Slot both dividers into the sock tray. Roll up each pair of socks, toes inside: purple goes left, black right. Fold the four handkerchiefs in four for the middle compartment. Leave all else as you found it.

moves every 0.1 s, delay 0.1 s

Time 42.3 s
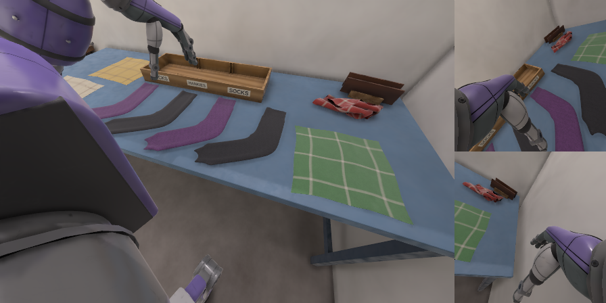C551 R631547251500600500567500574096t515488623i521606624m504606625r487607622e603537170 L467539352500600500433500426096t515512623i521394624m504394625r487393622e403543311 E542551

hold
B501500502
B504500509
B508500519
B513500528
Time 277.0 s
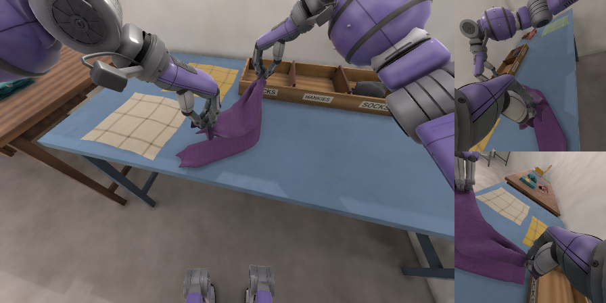C554 R528558367501600500408501539000t516542622i520558625m504556625r488551622e577533296 L486558313500600500409500458000t517457622i522442625m504446624r488448622e395508277 E500554

hold
hold
hold
hold
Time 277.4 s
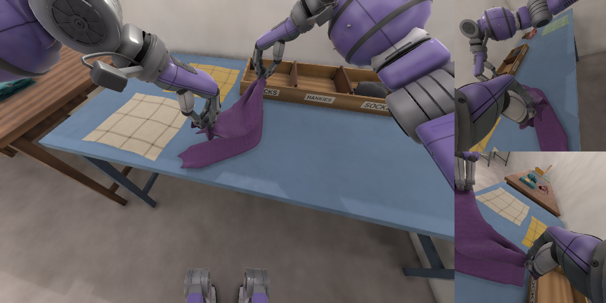C554 R528558367501600500408501539000t516542622i520558625m504556625r488551622e577533296 L486558313500600500409500458000t517457622i522442625m504446624r488448622e395508277 E500554

hold
hold
hold
hold
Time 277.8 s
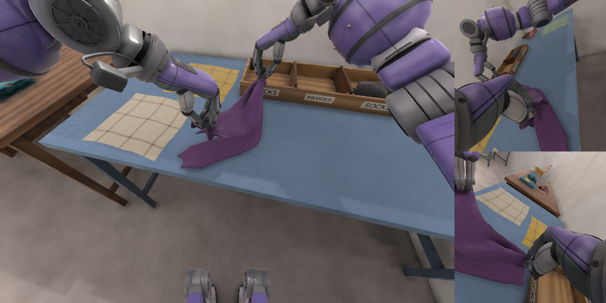C554 R528558367501600500408501539000t516542622i520558625m504556625r488551622e577533296 L486558313500600500409500458000t517457622i522442625m504446624r488448622e395508277 E500554

hold
hold
hold
hold
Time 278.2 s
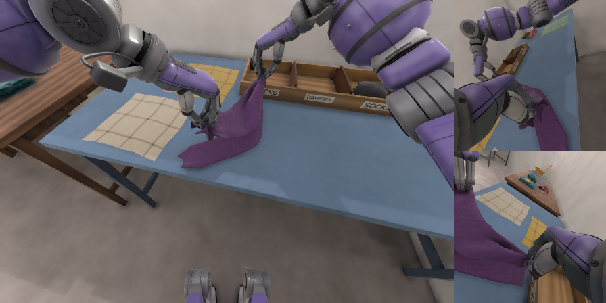C554 R528558367501600500408501539000t516542622i520558625m504556625r488551622e577533296 L486558313500600500409500458000t517457622i522442625m504446624r488448622e395508277 E500554

hold
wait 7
R503501498 L504501497
R507502496 L508502494
R510503495 L512503492
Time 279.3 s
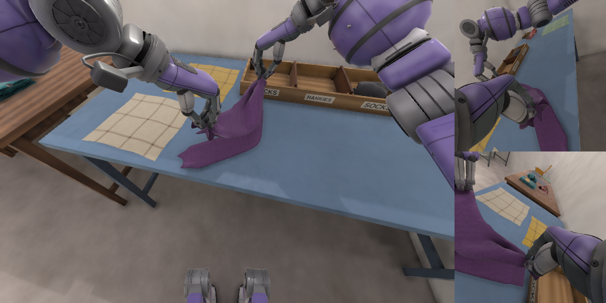C554 R529558367501600500408501539000t516542622i520558625m504556625r488551622e579533295 L488558313500600500409500458000t517457622i522442625m504446624r488448622e396508277 E500554

R512504494 L515505490
R511507494500499501500 L513508491
R508511496 L510512493
R501515500500498500500 L503515499
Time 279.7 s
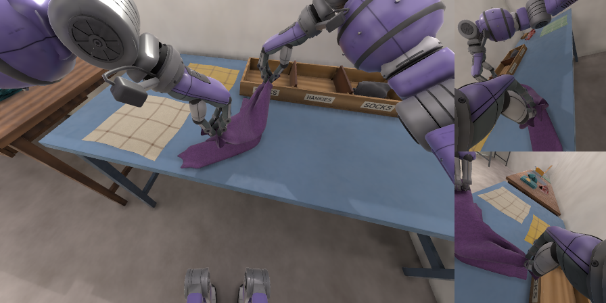C554 R534561364500600500408500538000t516542622i520558625m504556625r488551622e583536293 L493561309500600500409500458000t517457622i522442625m504446624r488448622e399508281 E500554

R495516503 L496516504
R491517505500498500500 L491517506500501500500
R491516507 L490516506e496507497
R491516507500499500500 L490516507500501500500e496506497
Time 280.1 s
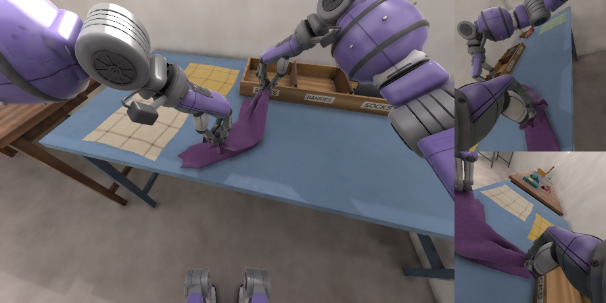C554 R532568366500600500407500536000t516542622i520558625m504556625r488551622e579539294 L491568310500600500409500459000t517457622i522442625m504446624r488448622e397512280 E500554

R491516506 L491516507501502500500
R491517506500499500500 L491517506
R492518506500498500500 L492517506500501500500
R493518506 L493517505
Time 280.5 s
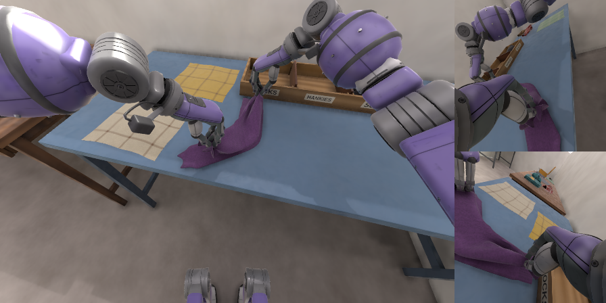C554 R528574368500600500406500535000t516542622i520558625m504556625r488551622e576541295 L488574313500600500408500461000t517457622i522442625m504446624r488448622e396515279 E500554

R493517505501499500500 L493518504500501500500
R494517504501498500500 L494517504500502500500
R495515503 L495515504
R496512503500499499500 L496512503500501500500
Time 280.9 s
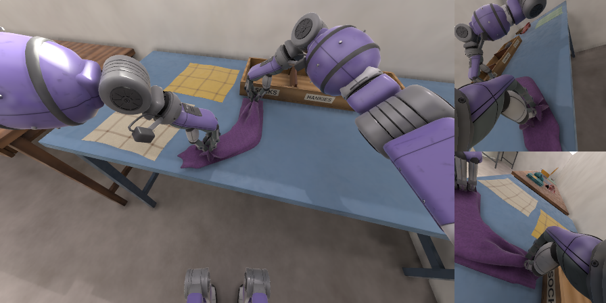C554 R525583371500600500405500532000t516542622i520558625m504556625r488551622e570544297 L485583315500600500407500463000t517457622i522442625m504446624r488448622e395520279 E500554

R498508502500499499500 L498508502500501500500
R499504501 L499505501
hold
hold
